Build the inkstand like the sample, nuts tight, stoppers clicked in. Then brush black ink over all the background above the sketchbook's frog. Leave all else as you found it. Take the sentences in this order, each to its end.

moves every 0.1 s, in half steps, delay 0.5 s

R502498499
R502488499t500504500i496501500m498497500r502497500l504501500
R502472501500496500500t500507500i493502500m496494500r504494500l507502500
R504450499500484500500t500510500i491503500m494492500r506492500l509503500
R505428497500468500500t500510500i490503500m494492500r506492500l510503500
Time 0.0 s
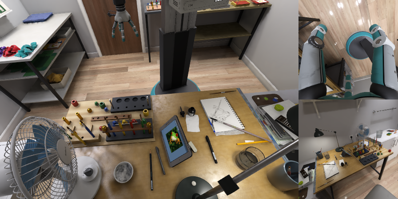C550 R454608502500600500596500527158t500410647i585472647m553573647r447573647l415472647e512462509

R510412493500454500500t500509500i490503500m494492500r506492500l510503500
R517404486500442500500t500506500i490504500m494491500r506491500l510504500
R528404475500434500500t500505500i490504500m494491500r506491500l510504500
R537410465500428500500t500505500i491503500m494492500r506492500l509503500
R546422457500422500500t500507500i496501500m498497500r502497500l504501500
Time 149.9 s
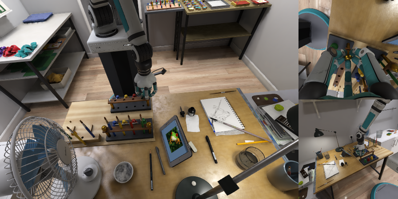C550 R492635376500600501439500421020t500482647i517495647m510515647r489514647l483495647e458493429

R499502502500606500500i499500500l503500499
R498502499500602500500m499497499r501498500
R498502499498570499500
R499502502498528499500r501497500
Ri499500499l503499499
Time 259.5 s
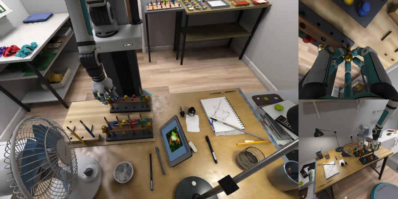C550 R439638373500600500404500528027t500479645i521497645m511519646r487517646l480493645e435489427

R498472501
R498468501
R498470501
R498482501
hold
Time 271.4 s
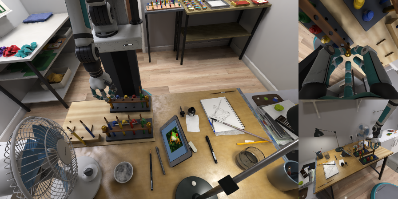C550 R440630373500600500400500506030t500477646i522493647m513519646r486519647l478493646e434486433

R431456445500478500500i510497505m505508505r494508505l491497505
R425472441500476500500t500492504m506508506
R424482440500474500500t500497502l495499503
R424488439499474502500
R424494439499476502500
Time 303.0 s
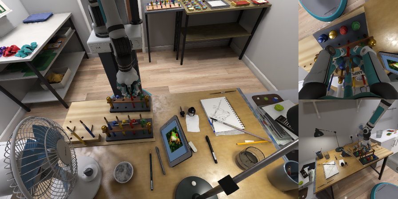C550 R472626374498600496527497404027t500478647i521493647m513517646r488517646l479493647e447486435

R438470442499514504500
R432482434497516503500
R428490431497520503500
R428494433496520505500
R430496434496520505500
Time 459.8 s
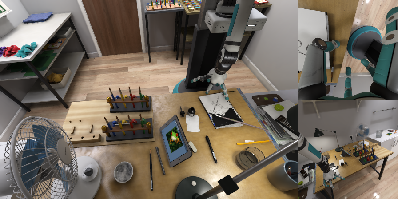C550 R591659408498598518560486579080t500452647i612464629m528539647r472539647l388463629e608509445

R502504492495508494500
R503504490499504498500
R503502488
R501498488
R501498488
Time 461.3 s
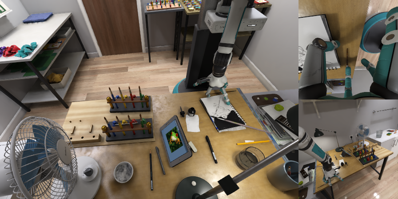C550 R593661399513599507573486566080t500452647i612464629m528539647r472539647l387463629e604512445

hold
hold
hold
R499490510
R499480518
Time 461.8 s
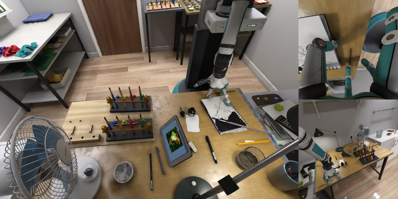C550 R593661397512599507573486566080t500452647i612463629m528539647r472539647l387463629e604513444

R498464520499498502500
R501450519497498503500
R505432520496500505500
R505418524495500509500
R509410527495500511500
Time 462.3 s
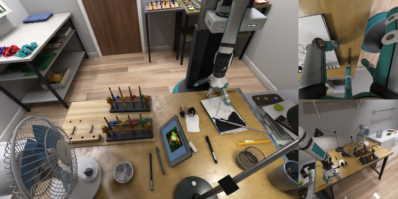C550 R593659398512599507573486566080t500452647i612464629m528539647r472539647l387463629e604512445

R510412530495500509500
R511420528498500508500
R508432523498500508500
R506450516
R503468511
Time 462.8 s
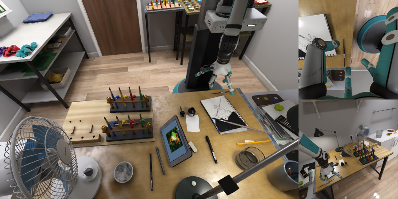C550 R594642403507600503574493567080t500452647i612464629m528539647r472539647l387463629e609499456

R500484506500500500500
hold
hold
hold
hold
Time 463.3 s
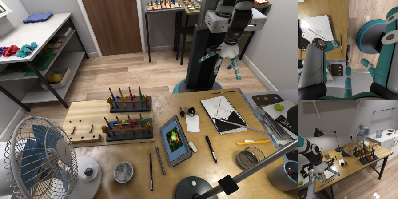C550 R596624409500600500574500567080t500452647i612463629m528539647r472539647l387463629e616486474

hold
R499498502
hold
hold
hold
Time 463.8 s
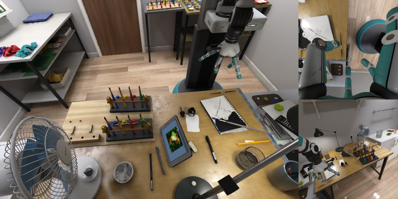C550 R596623410500600500574500567080t500452647i612463629m528539647r472539647l387463629e617485475

hold
hold
hold
hold
hold
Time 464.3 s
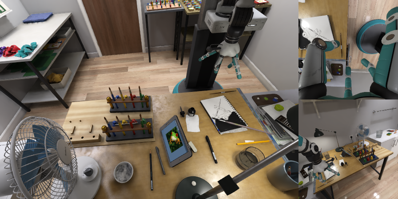C550 R596623410500600500574500567080t500452647i612463629m528539647r472539647l387463629e617485475

hold
hold
hold
hold
hold
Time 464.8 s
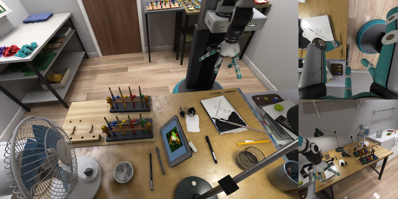C550 R596623410500600500574500567080t500452647i612463629m528539647r472539647l387463629e617485475

hold
hold
hold
hold
hold
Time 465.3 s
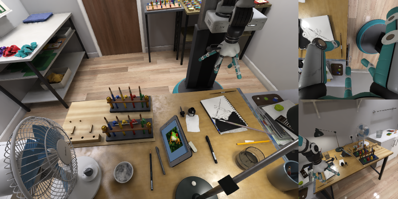C550 R596623410500600500574500567080t500452647i612463629m528539647r472539647l387463629e617485475

done
